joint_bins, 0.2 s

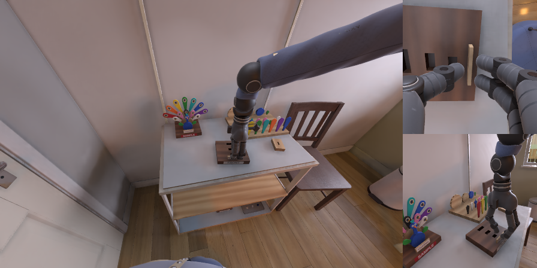R joints 123 27 -121 125 -63 20 -4, 589 -85 839, -7 -2 -100, -99 -14 8, 14, tips 0 -19 177, 15 18 179, -15 18 179. Torso joints 512. Base. Camera 139 8 1336, 74 12 -66, 15 -99 0

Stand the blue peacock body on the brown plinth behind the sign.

134 131 131 122 123 137 142 24 128 128 128 128 128 128 128 128 128 128 128 128 128
